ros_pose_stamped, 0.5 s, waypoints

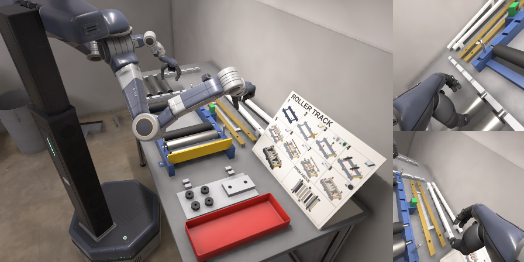R 362 -552 232, 25 5 -97, 95 17 25, 30, tips 15 24 124, 24 69 126, 6 69 125, -10 40 65, -21 39 59. L 541 4 99, -11 6 -99, -74 66 12, 62, tips 15 -8 125, 24 -85 126, 6 -85 125, -10 -40 66, -22 -39 60. Base. Camera -445 -994 794, 61 50 -61, 63 -78 -1
right_pose: {position: {x: 0.3623, y: -0.5518, z: 0.2317}, orientation: {x: 0.635, y: 0.762, z: 0.098, w: 0.079}}
right_gripper: {position: 0.0299}
right_thumb: {thumb_x: 0.0147, thumb_y: 0.0243, thumb_z: 0.1243}
right_index: {index_x: 0.0241, index_y: 0.0693, index_z: 0.1256}
right_middle: {middle_x: 0.0059, middle_y: 0.0692, middle_z: 0.1253}
right_ring: {ring_x: -0.0096, ring_y: 0.0403, ring_z: 0.0655}
right_little: {little_x: -0.0210, little_y: 0.0391, little_z: 0.0592}
left_pose: {position: {x: 0.5405, y: 0.0044, z: 0.0986}, orientation: {x: 0.412, y: -0.909, z: -0.052, w: 0.037}}
left_gripper: {position: 0.0616}
left_thumb: {thumb_x: 0.0146, thumb_y: -0.0083, thumb_z: 0.1246}
left_index: {index_x: 0.0240, index_y: -0.0847, index_z: 0.1256}
left_middle: {middle_x: 0.0065, middle_y: -0.0851, middle_z: 0.1251}
left_ring: {ring_x: -0.0101, ring_y: -0.0403, ring_z: 0.0658}
left_little: {little_x: -0.0216, little_y: -0.0389, little_z: 0.0596}
base: {forward: 0.0000, left: 0.0000, turn_left: 0.000}

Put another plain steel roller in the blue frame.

right_pose: {position: {x: 0.3625, y: -0.5517, z: 0.2317}, orientation: {x: 0.634, y: 0.763, z: 0.097, w: 0.080}}
right_gripper: {position: 0.0296}
right_thumb: {thumb_x: 0.0148, thumb_y: 0.0244, thumb_z: 0.1243}
right_ring: {ring_x: -0.0096, ring_y: 0.0404, ring_z: 0.0651}
right_little: {little_x: -0.0210, little_y: 0.0399, little_z: 0.0584}
left_pose: {position: {x: 0.5752, y: 0.0675, z: 0.0764}, orientation: {x: 0.499, y: -0.862, z: -0.078, w: 0.046}}
left_gripper: {position: 0.0615}
left_thumb: {thumb_x: 0.0147, thumb_y: -0.0087, thumb_z: 0.1246}
left_index: {index_x: 0.0240, index_y: -0.0849, index_z: 0.1256}
left_middle: {middle_x: 0.0064, middle_y: -0.0850, middle_z: 0.1251}
left_ring: {ring_x: -0.0101, ring_y: -0.0404, ring_z: 0.0658}
left_little: {little_x: -0.0213, little_y: -0.0388, little_z: 0.0597}
